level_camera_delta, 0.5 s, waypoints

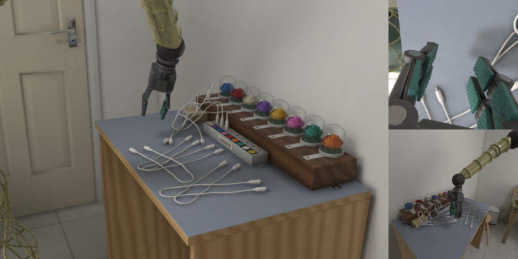R -127 483 1462, -25 95 18, 96 24 12, 51. Base. Camera 591, 1 35 94, 100 -1 0

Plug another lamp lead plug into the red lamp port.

R562508434463503470500 B500500500
